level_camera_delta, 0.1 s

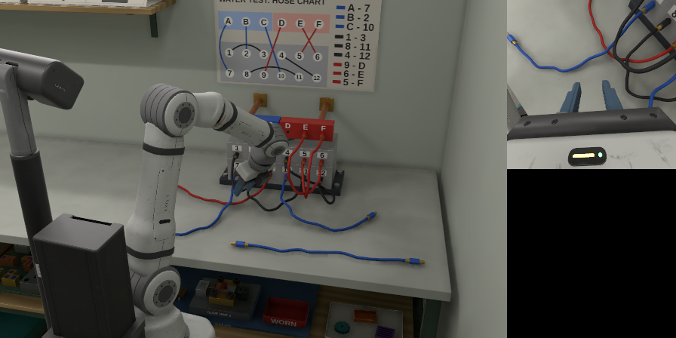R -39 764 1448, -37 85 39, 71 -1 70, 36. Base. Camera 1739, 0 44 90, 100 1 0

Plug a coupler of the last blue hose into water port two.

R496528445499468501500 B500500500
